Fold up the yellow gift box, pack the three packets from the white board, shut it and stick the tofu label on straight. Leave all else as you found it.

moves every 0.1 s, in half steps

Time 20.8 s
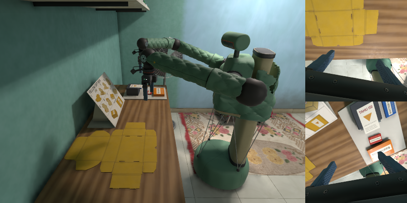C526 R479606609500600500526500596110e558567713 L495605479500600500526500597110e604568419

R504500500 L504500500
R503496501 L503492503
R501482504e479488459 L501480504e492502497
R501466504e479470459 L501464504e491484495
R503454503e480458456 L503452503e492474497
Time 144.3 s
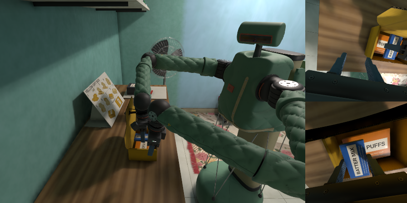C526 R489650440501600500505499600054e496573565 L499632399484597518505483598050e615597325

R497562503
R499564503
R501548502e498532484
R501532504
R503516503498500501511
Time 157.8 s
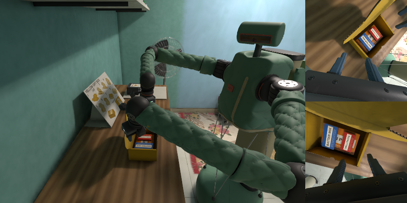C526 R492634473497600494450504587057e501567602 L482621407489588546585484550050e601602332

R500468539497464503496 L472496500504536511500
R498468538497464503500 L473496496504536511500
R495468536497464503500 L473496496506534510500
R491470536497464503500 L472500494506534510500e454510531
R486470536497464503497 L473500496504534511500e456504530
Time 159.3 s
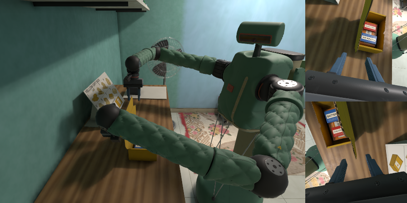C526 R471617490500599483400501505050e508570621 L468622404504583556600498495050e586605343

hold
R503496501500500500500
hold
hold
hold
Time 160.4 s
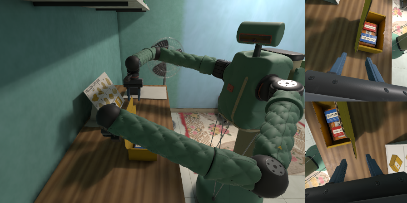C526 R472617490500599483400501505050e507570620 L468622404504583556600498495050e586605343

hold
R509530494498502501490e493512488 L506524519500500500490
R513560488497502499480 L510550537500498500480
R507560491 L509552538
R501544493500500500487 L505538528500498500478
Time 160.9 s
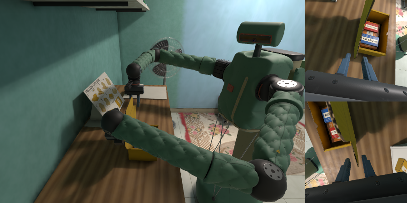C526 R473629488501598482400502506022e507574620 L469631411504583556600498496022e587610343

R503526497 L503522518
R504512499 L504508509
L504500505
hold
R502498499
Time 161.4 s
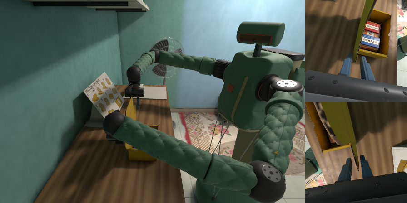C526 R473631487500598483400501506022e506575619 L470634413503583556600498497022e587612343

R502498499500500500478 L500498500500500500478
hold
hold
hold
R504496500500510500500 L507496501500492500500
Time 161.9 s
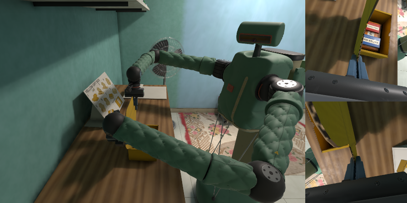C526 R473632487500598483400502506002e506576619 L469634413503583556600498497002e586612343

R511496500500524500500 L513496501500476500500
R514496499500534500500e497496493 L520496501498466501500
R516496498500538500500e497494493 L522496502498464501500
R516496496500538500500e495496487 L521496504500462500500
R514498497500538500500e494498485 L517496506499462498500
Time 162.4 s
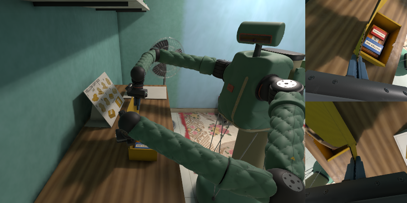C526 R477632486495599484408501538002e506573619 L474634413484583554595499530002e597613337

R514498497500538500500 L516496507497464499500
R513496495500538500500 L516496509497464499500e519496488
R512496493502536499500 L516498509499464498500e517492489
R512496493502536499500 L517498510497464499500
R514496492500538500500 L515496511497462499500
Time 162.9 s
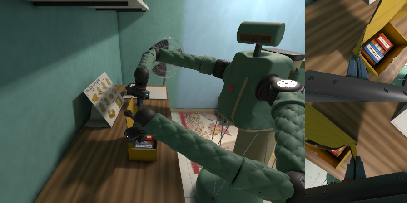C526 R480632484490599487427501569002e506571617 L478634415467583544579499561002e605610331

R512496491500538500500 L516496513497462499500
R509496490500536500500 L514496514498464501500
R509498490501538502500e490492470 L512498514498464501500
R509498490500538500500e491492471 L512498514497464499500
R509496490500536500500 L513496516499462498500
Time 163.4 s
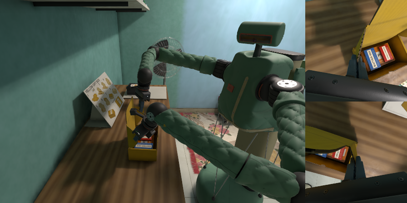C526 R482632481486599492456501590002e504568612 L481634419453583529553499585002e608609330

R508496488502536499500 L511496517499462498500
R506496489500538500500 L509496518497464499500
R504498488501538502500 L507496519498464501500
R504498488501536502500e490494463 L506498519498464501500
R506498489501536504500 L507498519499464503500
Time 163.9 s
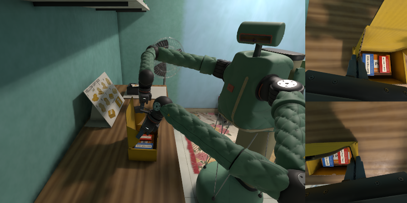C526 R483631477484599499491500600002e502566605 L483634423446583510519500598002e604608332

R509500490501534508500 L509500518501466508500e479506513
R516504491500528517500 L515506516500472517500
R523508493500522526500 L520510512501478525500
R526512494500514532500 L522516506502486532500
R525516499501506536500 L522520502501496534500
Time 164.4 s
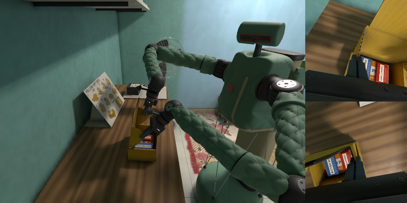C526 R488634475463593503512501599002e501563598 L487637426428569500498498600002e607614331

R526518500501502536500e494494470 L522522500501500534500
R526520500501500536500e493496466 L520522501501498534500
R520516501501500530500e492502469 L515518500500498528500
hold
R501500504499500503500
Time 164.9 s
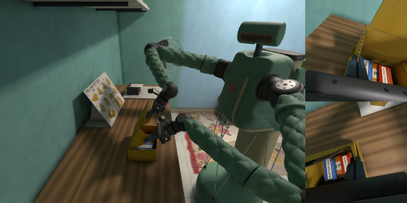C526 R492638475442582505511502599002e500561592 L491641426414551501499497600002e618624329

hold
hold
R509510501500500517500 L507512501498498516500
R516520502502500532500 L513522499500498532500
R520524501502498538500 L514526499500500537500
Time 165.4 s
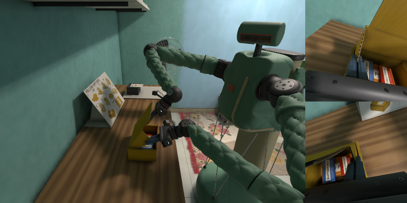C526 R494641475430571505510503599002e499561587 L492645425407536501500496600002e623630329

R516522502502498532528e492510454 L510522498497502529500
R510512503501498519500 L506512498492506518500
R508500503500500506530 L503502497490508506500
R519486503 L501498497494506500500
R530474501500500500505
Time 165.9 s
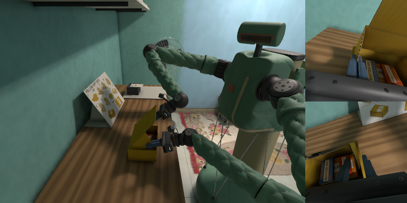C526 R498642475422563505509503600035e498561581 L493647425404526506506501600002e630635328

R536466499501496497500
R534464499504490494500
R529458503509480490500e511468522
R522456506512472487505e516458539
R516454507514470486500
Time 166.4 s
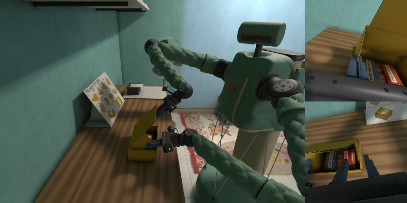C526 R505632475427569497492495600040e501553585 L493647424403526506506501600002e630635328

R512454508513468484500
R506452509515468483500
R502452510515468483505
R499452507513468484500e521476552
R495454509514470486500
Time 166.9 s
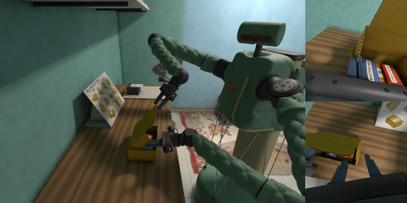C526 R506619477441580487461486591045e507544600 L493647424403526506506501600002e631635328

R491452506514470486500
R488452503513468484504
R485458495513468484500
R481462484514470486500
R479470474516468485500e495496483
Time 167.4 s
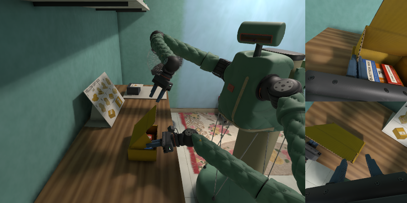C526 R501608474458589484433482572049e511540608 L493647424403526506506501600002e631635328

R478480468513468484500e491500471
R477486464513468484500
R477494464514468486500
R481500462514468486500
R483504462514470486500
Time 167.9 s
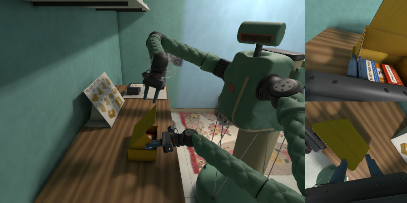C526 R495607464477596486412485546049e508541598 L493647424403526506506501600002e631634328

R484508461514470486500
R487512462514470486500
R492518464513468484500
R496524467513468484500e481526436
R500528472514470486500
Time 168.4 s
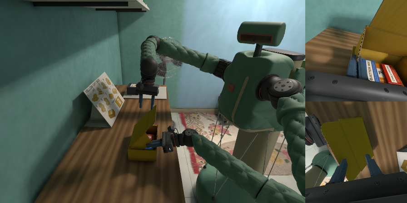C526 R492612453495600496401495516049e503546583 L493647424403526506506501600002e631634328

R505528474512470487500
R505516485508482493500
hold
hold
hold
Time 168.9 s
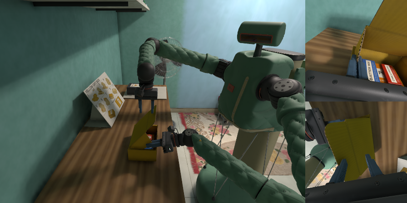C526 R493615450500600500400500505049e501549576 L493647424403526506506501600002e630635328

hold
hold
R499498503
R500498504
hold
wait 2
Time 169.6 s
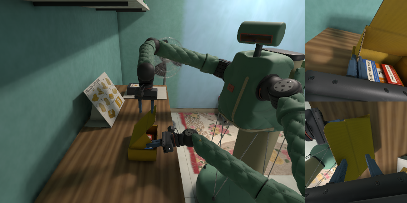C526 R492616450499600500400499505049e501549576 L493647424403526506506501600002e630634328

R516506502499500498500
R529516502499500498506
R531528503500500494500
R524536501499500487522e490534491
R513546501499500481500e487546490
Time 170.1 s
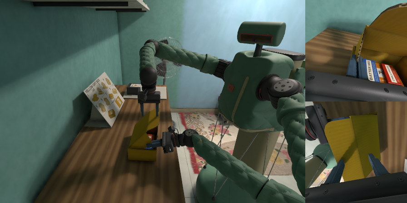C526 R497622450504600500400504505070e500553576 L494647424403524506506500600002e631635328

R501552504498498479508e486558491
R491552504499500486500 L499494503e488496503
R484546504500500496492 Le490496502
R484536504501500508500
R484524504499500520483
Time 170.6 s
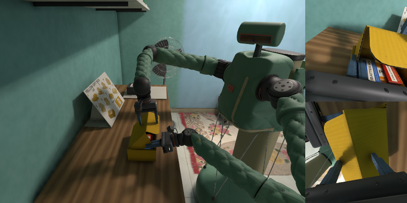C526 R495634450514599500401514505073e498562576 L493648424404527505505501600002e630634328

R488514503500500528500
R493512503500500528490
R491510504502500527500
R491510504501500525490
R488508503501500523491e503484480
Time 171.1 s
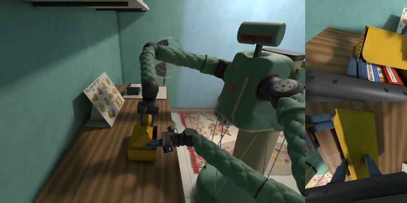C526 R492636450489599500401489504043e499556574 L493648424404526505506501600002e630634328

R491506504502500521500 L501494502498500501514
R493504505501502513500 L501494504
L501494504501500502500
R499500503499500503500
hold
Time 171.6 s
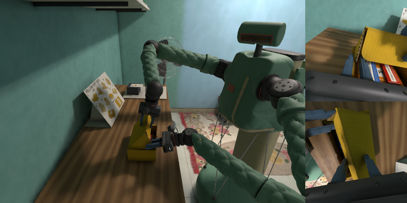C526 R491637450479598501402479505044e500553573 L493647424404526505505501600016e630634328

hold
hold
hold
L501498504
L500498504
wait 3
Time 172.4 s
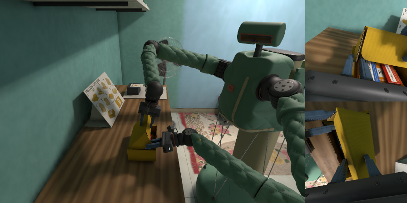C526 R491637450479598501402479505044e500553573 L493647425404526505505501600016e629634328

R496500501 L526492500
R493500503501498502500 L549486500
R499504503501498508500 L558482499
R507510501500500515500 L554480496499500498500e535478484
R513518501501500523500 L550476484503500486500
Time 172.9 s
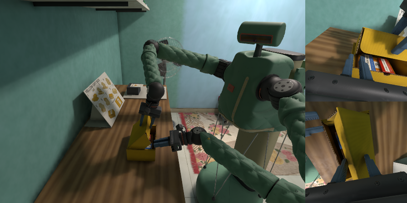C526 R491638450473596501404473504044e500552572 L504645424404527505505501600016e638631325

R514522503501500530500 L542474475506502472508
R514524503500500532500 L528476463506502465500
R513524501502500532500 L516476455507502463517
R512524502503500529500 L509476451508504460500
R510522503501500525503e502500456 L507474448508504460515
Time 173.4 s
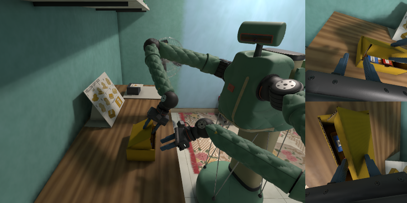C526 R494645450447585502415447503044e500549563 L511639412417554509506493600039e646612319

R510520503499500520500 L508474449507502463500
R508516503501500513510 L509474451507502463516e505454491
R510508503501500497500 L509476451509502462500e497460497
R510502503500500485504 L508476456507502465500e493472499
R510500503498500479500 L506484476504502477500
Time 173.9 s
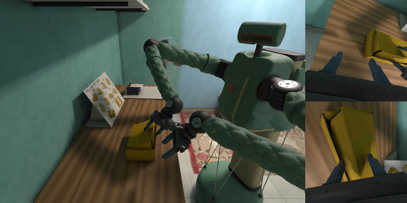C526 R496649450443582502418443503060e501550560 L513633398440579516504484599070e648600317

R510498503498500479503 L501492493
R510498503498500479500
R510498503499500477513
R516502502500500472500
R522504500497500467511
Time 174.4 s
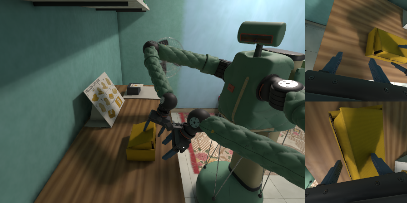C526 R499649450462593502407462504077e499554566 L513632397443581516504483598070e647599317

R522506500497500465500e491540514 L501496504
R520508503498500462500e491540514
R518510501498500462500
R512508502497500467500
R508512503499500475500
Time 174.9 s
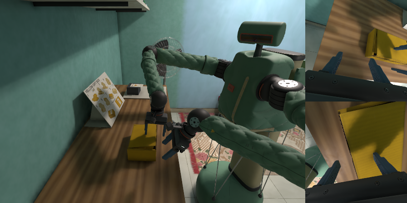C526 R504651450495600500400495504087e497563572 L513632397443581516504483598070e647599317

R503514503499500487503
R503512503
R501508502
R501506502
hold
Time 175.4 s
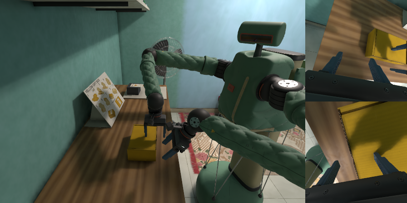C526 R504654450500600500400500504090e496567572 L513632397443581516504483598070e648599317

hold
hold
R500454511501500502495e504478505
R499414524500500506491e511450522
R496412553501500508500
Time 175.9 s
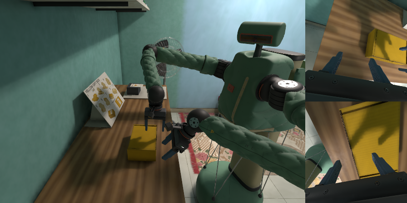C526 R503643453497600500400497504081e498560575 L513632397443581516504483598070e647599317

R493436585501502508495
R490458603501502508500
R488478606501500508495e519494591
R487486608501500508500e524494594
R487490608501502508496e529498598
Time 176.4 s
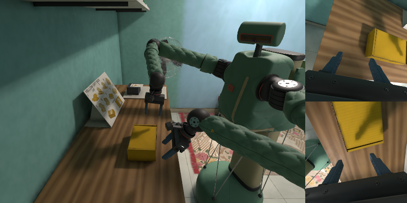C526 R500635481489599500401489505067e504554602 L513632397443581516504483598070e647599317

R488490610501502508500e533504599
R490490610501502508495e536508595
R488490610503502507500e540510594
R487490608501500508496e545518596
R488492610501500508500e551520596
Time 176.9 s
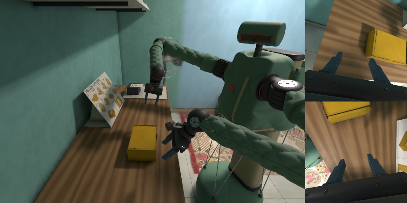C526 R496633511481598501402481506058e516556632 L513632397443581516504483598070e648599317

R488490610501502508495e556520592
R489488612501502508500e562528596
R490490610501500508495e566528590
R487492613501502508500
R489492608503502507496
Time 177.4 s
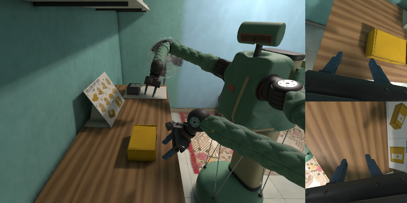C526 R492631542473596502404473507044e536563660 L513632397443581516504483598070e648599317

R488490610503502507500
R488488606501500508496e578542570
R487490608502500510500e584542570
R488490610502502510500e585546563
R488490610501502508500e588546558
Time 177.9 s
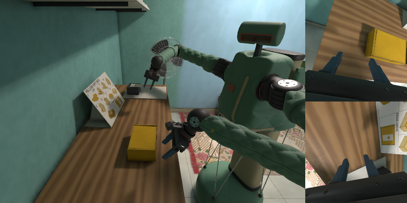C526 R489629572466594503406466508040e561576682 L513632397443581516504483598070e648599317

R489490608501502508500
R488490606501502508500
R489490608501502508500
R488490610502502510500
R490490605502500510500
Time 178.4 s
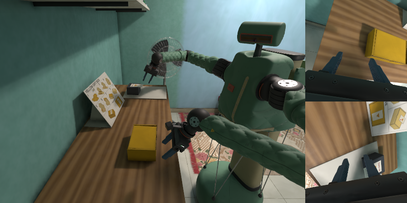C526 R485627602458591503410458509040e587592694 L513632397443581516504483598070e647600317

R488488606501500508500
R488490606501502508500e566542515
R488498604502502510500e559544509
R486508605502502510500e556540506
R484532590501502508500
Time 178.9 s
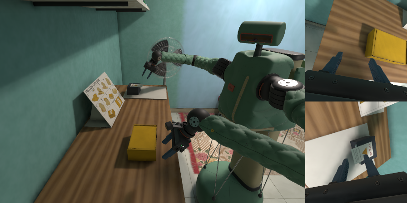C526 R481628631451587504413451509040e608605699 L513632398443581516504483598070e647599317

R484556569501502508500
R488562539502502510500
R492550512502500510500e508508499
R497526499
hold
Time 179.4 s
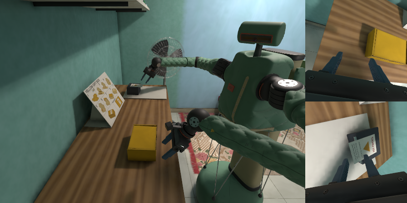C526 R477641639446584505416446509040e615609699 L513632397443581516504483598070e647599317

hold
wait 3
R503496497
R504496494
hold
hold
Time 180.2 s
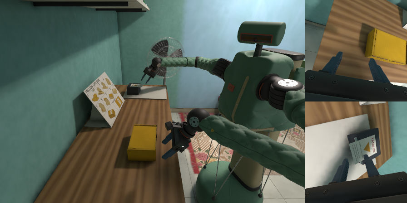C526 R478641638446584505416446509040e615609699 L513632397443581516504483598070e647599317

hold
R486522501502502499500
R471546503503502501497
R471546503
R481532501
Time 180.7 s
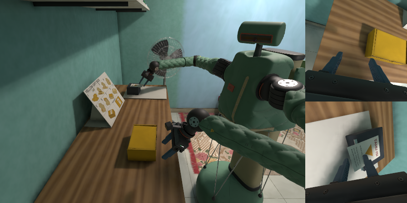C526 R472650639446584507417446509037e611606699 L513632397444581516504483598070e647599317

R490512502500500500495
R496494500500500500487e484500498
R501482497
R502478499500500500493
R500478500
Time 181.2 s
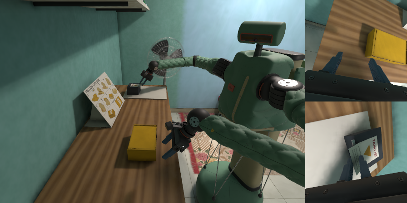C526 R471648639446584506416446509017e610606699 L513632397443581516504483598070e647599317

R496480500500500500496
R497482499
R498484501
R500488500
hold
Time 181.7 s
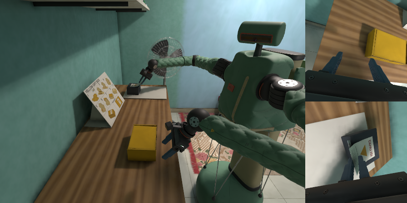C526 R470645639446584506416446509013e608605699 L513632397443581516504483598070e647599317

hold
R502498499501500502487
hold
hold
hold
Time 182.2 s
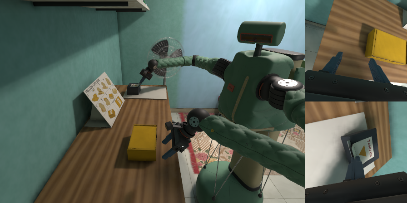C526 R469645639446584507417445509000e609605699 L513632397443581516504483598070e647599317

R506494498
hold
hold
hold
R500482500
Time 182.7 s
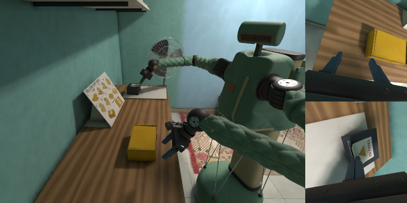C526 R470645639446584506417445509000e609605699 L513632397443581516504483598070e647599317

R499464498
R499446498
R499432498e480494497
R501416493e475492497
R502404484e465488494
